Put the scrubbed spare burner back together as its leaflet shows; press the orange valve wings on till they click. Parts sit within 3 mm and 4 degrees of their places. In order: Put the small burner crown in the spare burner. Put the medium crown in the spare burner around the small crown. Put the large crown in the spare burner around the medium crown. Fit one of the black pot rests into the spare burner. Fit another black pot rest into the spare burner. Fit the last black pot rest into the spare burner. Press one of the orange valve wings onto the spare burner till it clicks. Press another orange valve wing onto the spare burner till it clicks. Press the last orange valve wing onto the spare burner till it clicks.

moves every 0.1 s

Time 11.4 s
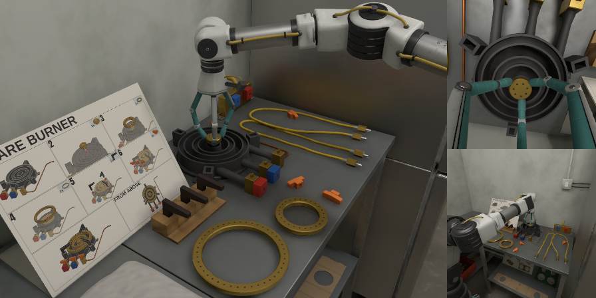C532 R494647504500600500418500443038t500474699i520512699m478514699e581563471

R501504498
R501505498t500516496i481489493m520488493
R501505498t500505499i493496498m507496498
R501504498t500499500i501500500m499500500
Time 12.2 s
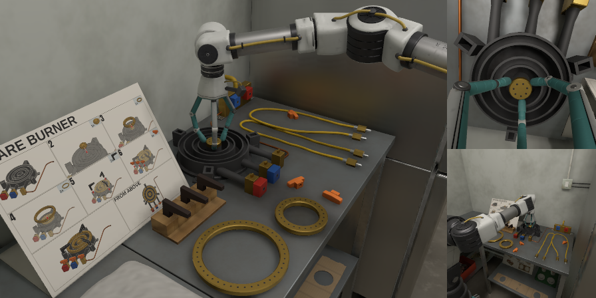C532 R494650504500600500418500443043t500471699i522513699m475515699e581565471

Ri506503500
Rt500498500m497501500
R502493497i502501500
R503483495
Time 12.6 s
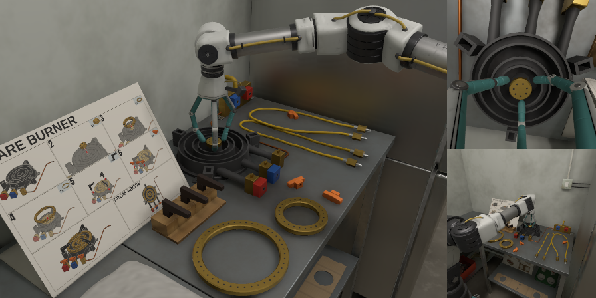C532 R494650503500600500418500443053t500467699i528516699m471517699e581564471

R511475487t500494501i506503500m495503500
R522475472e529473518
R534480459499500500500
R542486449499499500500t500493500i507504500m493503500
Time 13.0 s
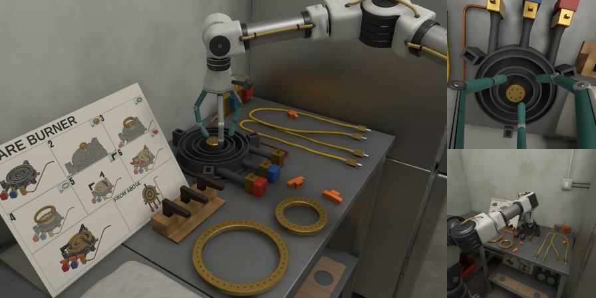C532 R500643496500600501418500442064t500461700i533519699m467519699e590556477

R546491444t500496500i504502500m496502500e546477522
R547495442499499499500t500492500i508504500m492504500e542480517
R547497442499499499500t500497500i502501500m497502500e536483513
R546499442t500493500i506504500m494504500e532488511
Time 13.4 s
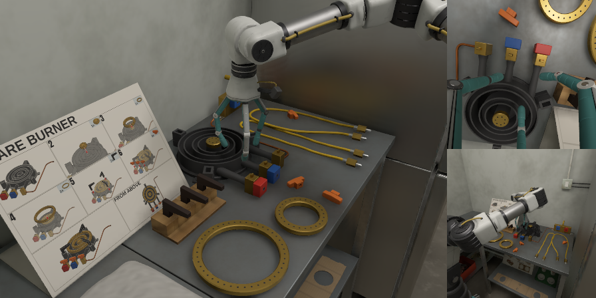C532 R515641478499600501419500442080t500453700i540523699m460523699e605548483

R546500442499498499500t500497500i503502500m497502500e529490509
R546502442t500492500i507504500m493504500e527492508
R546505443t500497500i503502500m497502500e523493506
R546508443499499499500t500492500i507504500m493504500e519495505
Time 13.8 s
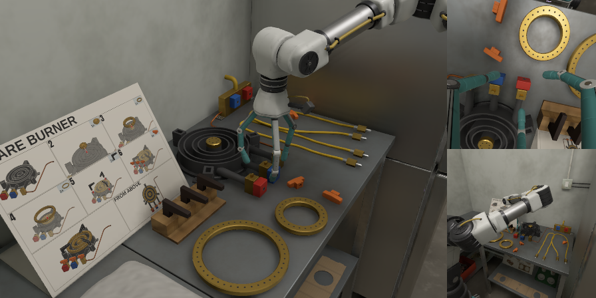C532 R528641461500600500420500440092t500447700i545526700m455526699e615544486

R544514445t500489500i510506500m490505500
R542521448499499499500t500485500i514508500m486508500
R534528457t500484500i514508500m485508500
R523532471499499500500m490506500
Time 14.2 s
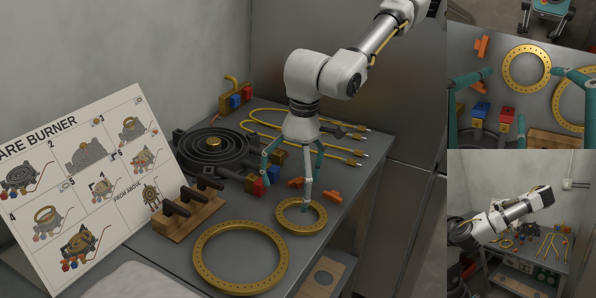C532 R544648442500600500420500440127t500430700i560535700m439535700e617545487

R512528484i505503500e496513503
R505517492
R502507496
hold
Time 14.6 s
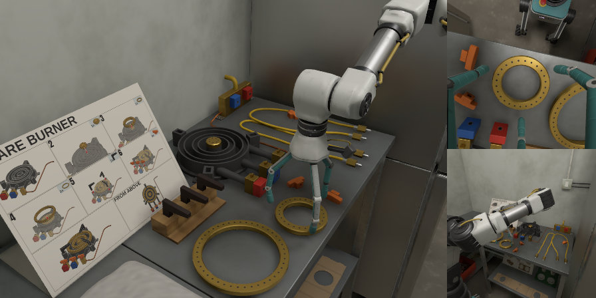C532 R547655438500600499421500439138t500425700i565538700m435538700e616548487

hold
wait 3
R500499500
R499499500
hold
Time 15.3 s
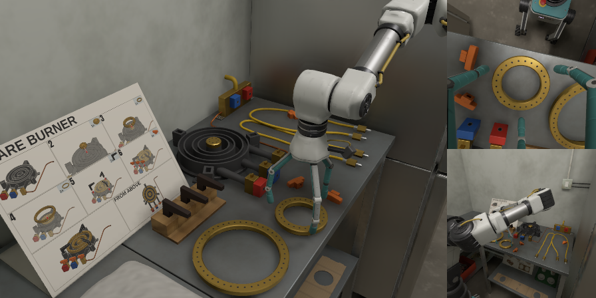C532 R547656438500600499421500439138t500425700i565538700m435538700e616548487

hold
hold
R500504499501500500500
R500509499
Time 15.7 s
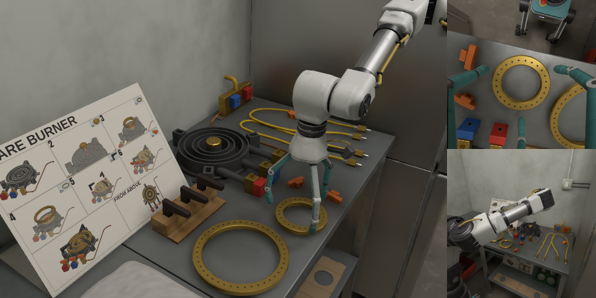C532 R547656438500600500421500439138t500425700i565538700m435538700e616548487

R501512498
R500511499t500501500i498499500m502499500
R501508499t500503500i496498500m504498500
R500505499m504498500
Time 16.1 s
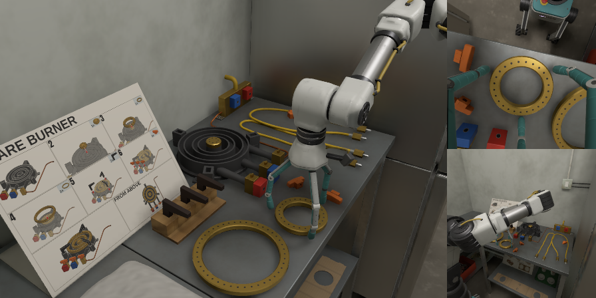C532 R547660438500600500421500439132t500427700i563536700m437536700e614550487

Rt500503500i496498500m504498500
Rt500503500i496498500m504498500
Rt500503500i496498500m504498500
Rt500504500i496498500m504497500
Ri496498500m504497500
Rt500504500i501500500m500499500
Ri495496500m506497500
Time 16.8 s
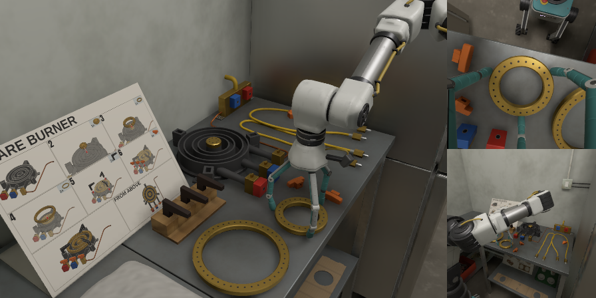C532 R547661438500600500421500439119t500433700i557533699m443533699e614551488

Rt500515500i479488500m521488500
Rt500526499i465480497m535480497
Rt500530498i461477496m540477496
hold
Rt500528499i461477496
R499492499
R498481501
R491468510
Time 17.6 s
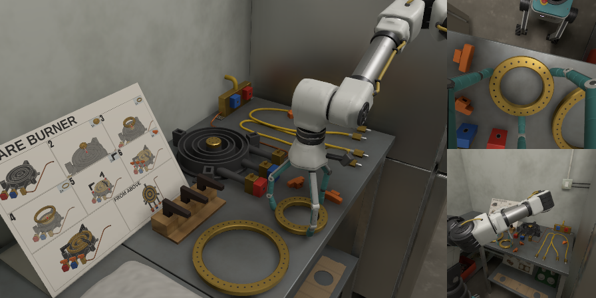C532 R547659438500600500421500439117t500435699i556533700m444533699e615550488

R480459522e509481497
R470456535
R462459544
R458465550
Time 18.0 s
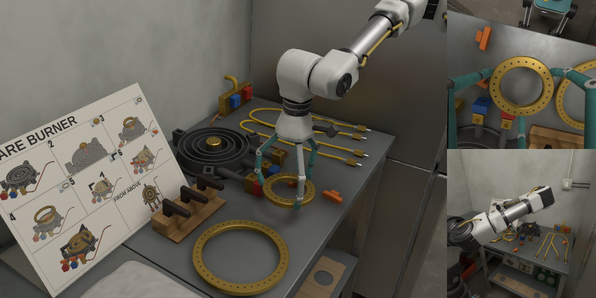C532 R540648447500600500421500439117t500435699i556533699m444533699e617545486

R456471553e487499495
R454476555e480501493
R453480555e475505492
R453484556e469508490
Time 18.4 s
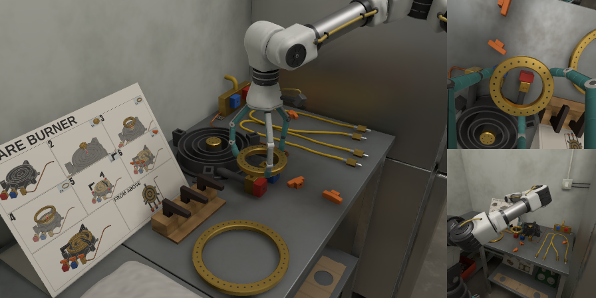C532 R525639465501600499421500439117t500435699i556533699m444533699e611545484

R454488557e464512488
R453493557e460517485
R453498557e455522482
R456504555e450530478
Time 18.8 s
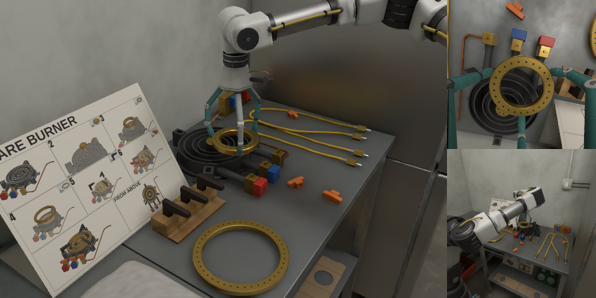C532 R509637485501600499421500439117t500435699i556533699m444533699e598550480

R460511551e448535473
R469518540i460478496e452535472
R479524527
R489521514
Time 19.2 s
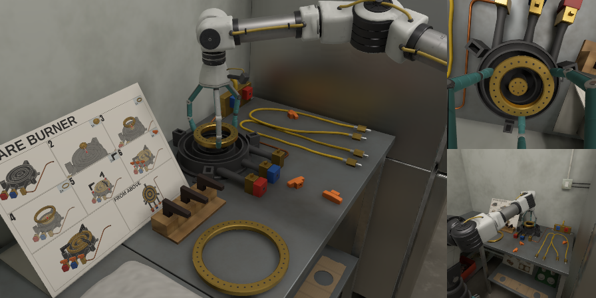C532 R495643502501600499421500439117t500435699i556533700m444533699e582560471

R496512506
hold
hold
hold
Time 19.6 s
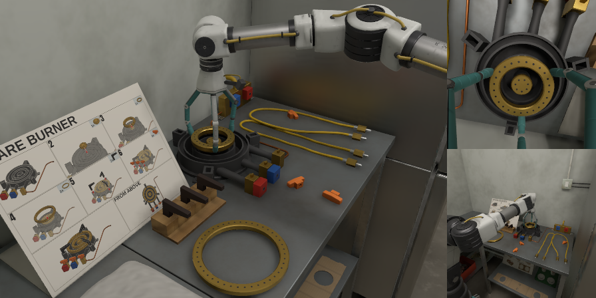C532 R494647504500600500421500439117t500435699i556533700m444533699e580563470

hold
hold
R502496498i461478496m540478496
R502496497
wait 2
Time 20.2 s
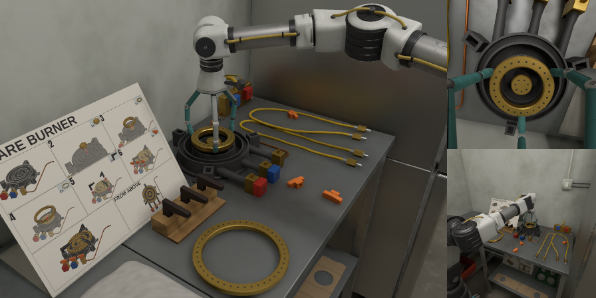C532 R494647504500600500421500439117t500435699i556533699m444533699e580563470

hold
R502498498
R503499498
R503501498
R502502498
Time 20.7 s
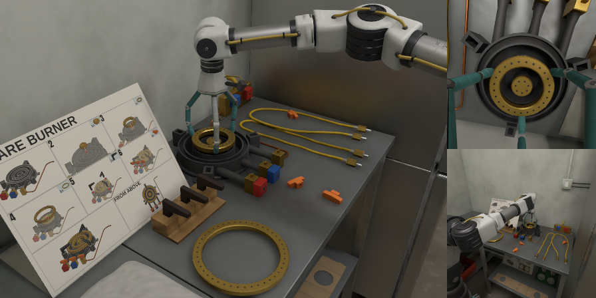C532 R494648504500600500421500439117t500435699i556533699m444533699e581563471

R501502498
R501504498t500521500i470483498m530483498
R501504498t500507500i490494500m510494500
R501503498t500499500i501500500m499500500
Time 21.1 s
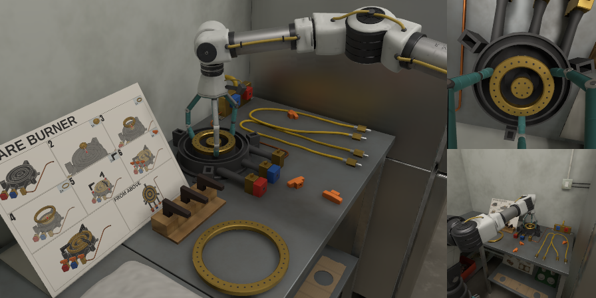C532 R494650504500600500421500439119t500435699i557534699m443533699e580565471

Rt500499500i501501500m499501500
Rt500498500i501501500m499501500
Rt500498500i501501500m498501500
R501500498t500494500i504502500m495502500
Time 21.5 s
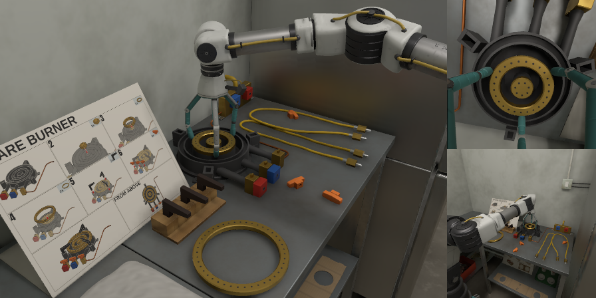C532 R494650504500600500421500439124t500432699i559535699m441535699e580565471

Rt500492500i507504500m493504500
Ri506502500
Ri503501500m497501500
Rm499500500
R501499498
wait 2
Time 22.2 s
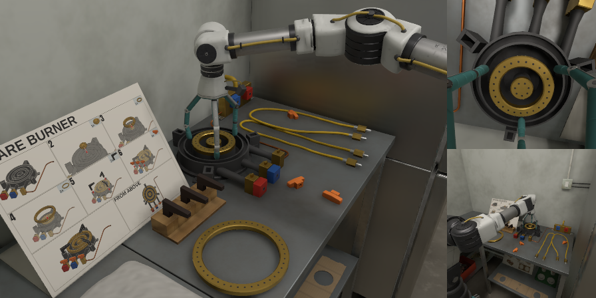C532 R494650504500600500421500439138t500424699i565538699m435538699e580565471

R503488495
R505478489
R510472472e520475511
R516473453e527469515
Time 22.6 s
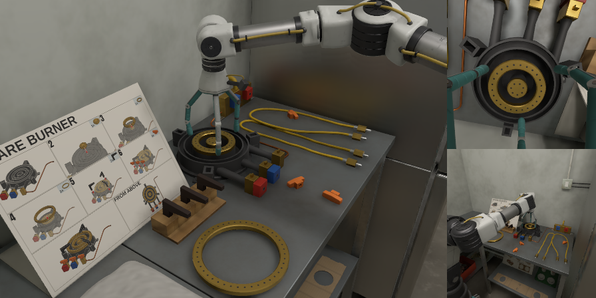C532 R496644499500600500421500439138t500424699i565538699m435538699e583561473

R522478438e531468516
R524482429
R523485425
R522487423499500500500e516478503
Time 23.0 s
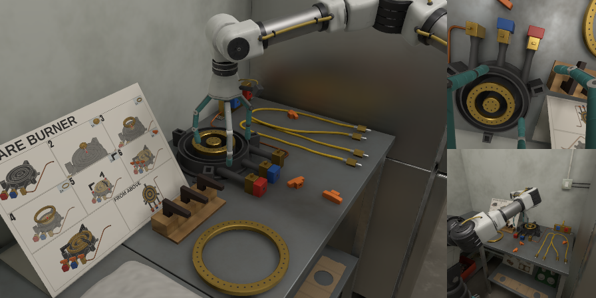C532 R503639476500600501421500439138t500424699i565538699m435538699e593550477

R520488422e508477497
R518490422
R516492421
R514495421t500503500i498498500m503499500
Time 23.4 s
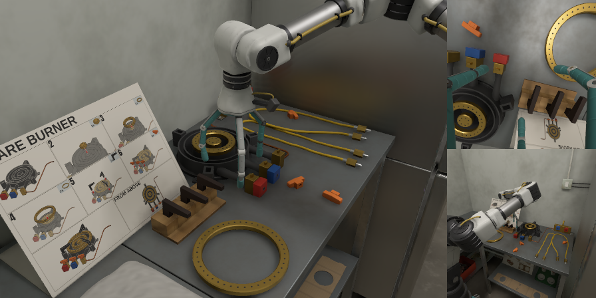C532 R508636454499600500421500439138t500424699i565538699m435538699e595543476

R512497420t500508501i491495501m509495501e485488484
R509501420t500503500i498499500m502499500e479489479
R506508421e473493475
R503518425e469501474
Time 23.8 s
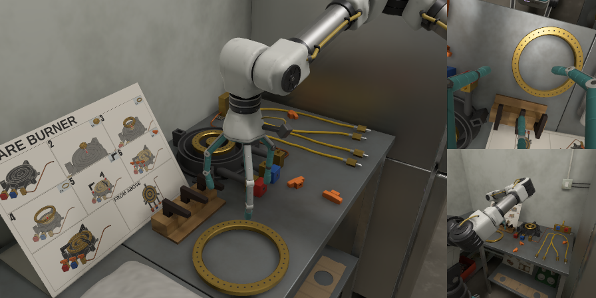C532 R511637424499600500421500439131t500428699i562536700m438536700e589538469

R500532436t500499500e468510476
R498543449
R498546468
R499542482
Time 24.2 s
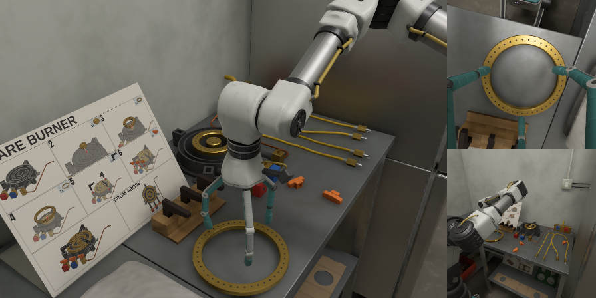C532 R510651408500600500421500439132t500428699i562536700m438536699e578543461

R500527492
R501514497
hold
hold
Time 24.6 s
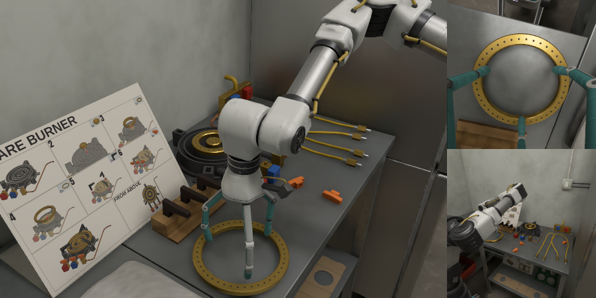C532 R510656407500600500421500439132t500428699i562536700m438536699e576547461

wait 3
R500499499
R499499500
hold
hold
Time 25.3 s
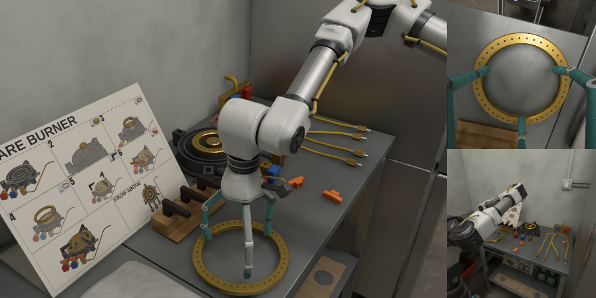C532 R510656407500600500421499439132t500428699i562536700m438536699e576547461

hold
hold
R501504498
R501510498e497503498
R501514498e494507497
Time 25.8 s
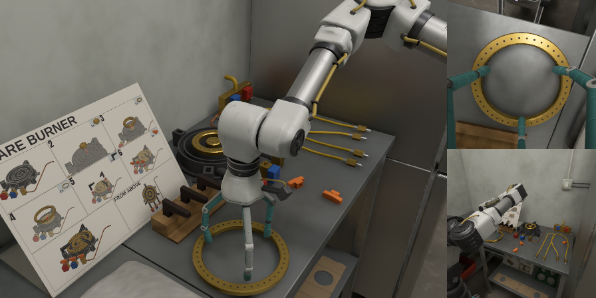C532 R510658407500600500421500439132t500428699i562536700m438536699e575547461

R500513499501500500500
R500510499
R500506499
hold
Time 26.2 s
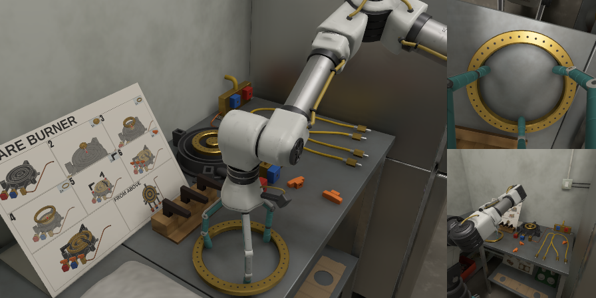C532 R510662407500600500421500439132t500428699i562536700m438536699e574549460

Rt500498500i502501500m498501500
Rt500492500i508504500m493504500
Rt500487500i515508500m488506500
Rt500482500i522513498m482510499
Rt500474498i530517495m474515497
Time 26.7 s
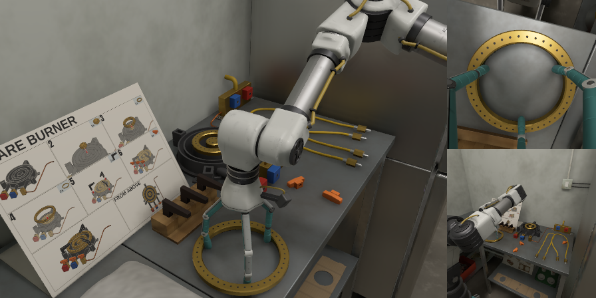C532 R510661407500600500421500439135t500424702i563536703m437536702e574549460

Rt500472496i533520492m470517494
Ri534522490m466520491
Rt500472491i535525486m464521487
Rt500469489i538527483m461523484
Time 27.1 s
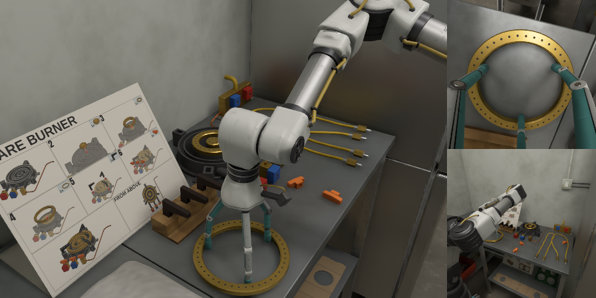C532 R510661407499600500421499439137t500422706i565534708m437536707e574549460

Rt500466488i541529480m458525481
Rt500463486i544531477m454527479
Rt500460485i547533474m451529476
Ri551535471m448530473
Ri552536471m445533470
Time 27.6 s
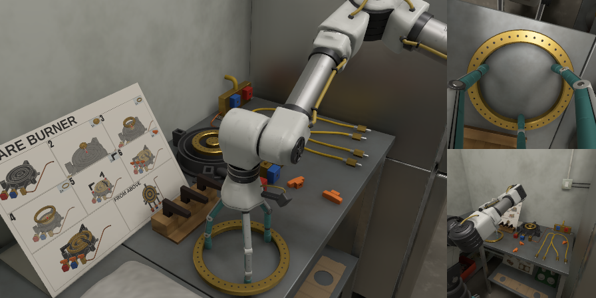C532 R510661407499600501421500439136t500422705i564535706m436536707e574549460

Ri552537471
R501500499
R501493499
R503480500i552537472
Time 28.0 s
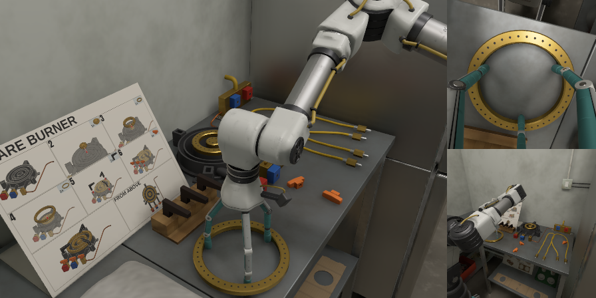C532 R510661407500600501421500439136t500423706i564536706m436537706e574549460

R505462502
R508446508e522472510
R513439515e529469514
R515440525e535470518
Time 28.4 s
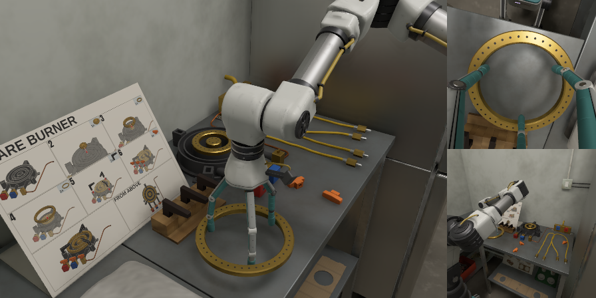C532 R512647410500600500421500439136t500424706i564536706m436537706e580541463

R516444536e538476521
R513451545e539483523
R509458552e537490523
R503466557e531496520
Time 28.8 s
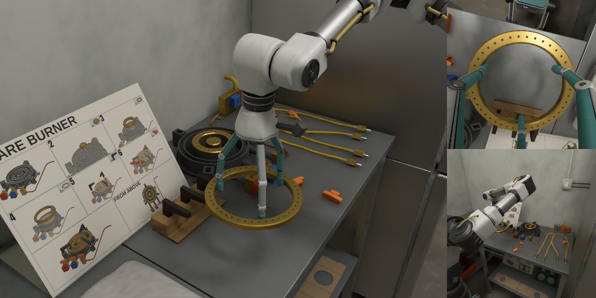C532 R517631424499600500421499439136t500424706i564536706m436537706e593534470

R499472561e527500518
R494479563
R490483564
R487488564m446533472
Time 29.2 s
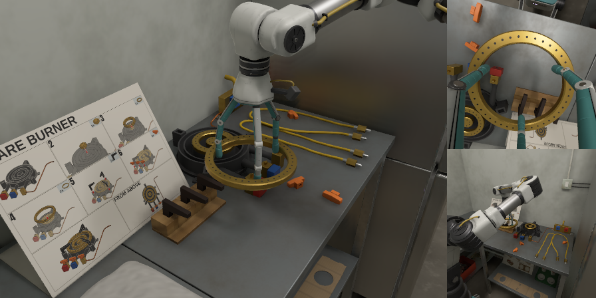C532 R516624446500600500421500439136t500424706i564536706m436537706e601535476

R484492563i552537472e503513508
R482496563501501501500e497513505
R479499562e491515502
R477503561e484518499
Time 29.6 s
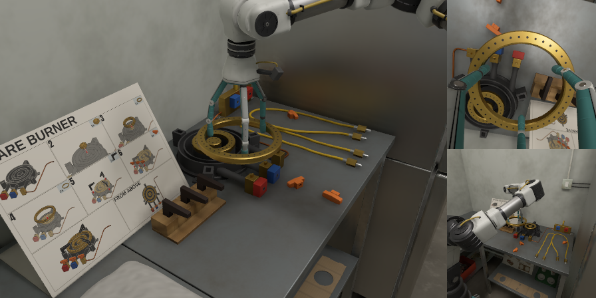C532 R510624468499600499420499439136t500424706i563537706m436537706e601540478

R476506560e480520496
R475511558
R475516557
R475523552
